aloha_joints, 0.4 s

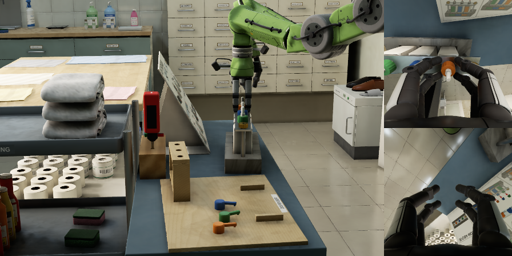R joints 34 -2 43 74 116 153 31, 433 -437 169, 0 0 -100, 63 78 0, 30, tips 19 -23 146, 18 23 147, -18 23 147, -18 -23 147. L joints -47 24 33 43 137 123 -85, 445 -197 146, 0 0 -100, 2 -100 0, 22, tips 19 19 146, 18 -19 146, -18 -19 146, -18 20 147. Torso joints 794. Base. Camera 433 1471 519, 9 -96 -26, -100 -9 -1
[-0.824, 0.413, 0.574, 0.750, 2.394, 2.153, -1.479, 0.18, 0.019, 0.019, 0.146, 0.018, -0.019, 0.146, -0.018, -0.019, 0.146, -0.018, 0.020, 0.147, 0.593, -0.032, 0.742, 1.289, 2.021, 2.664, 0.538, 0.24, 0.019, -0.023, 0.146, 0.018, 0.023, 0.147, -0.018, 0.023, 0.147, -0.018, -0.023, 0.147, 0.794, 0.000, 0.000, 0.000]

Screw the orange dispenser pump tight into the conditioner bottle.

[-0.823, 0.414, 0.571, 0.749, 2.397, 2.149, -1.479, 0.13, 0.019, 0.015, 0.146, 0.018, -0.015, 0.146, -0.018, -0.015, 0.146, -0.018, 0.016, 0.147, 0.593, -0.032, 0.742, 1.289, 2.021, 2.664, 0.538, 0.24, 0.019, -0.023, 0.146, 0.018, 0.023, 0.147, -0.018, 0.023, 0.147, -0.018, -0.023, 0.147, 0.794, 0.000, 0.000, 0.000]
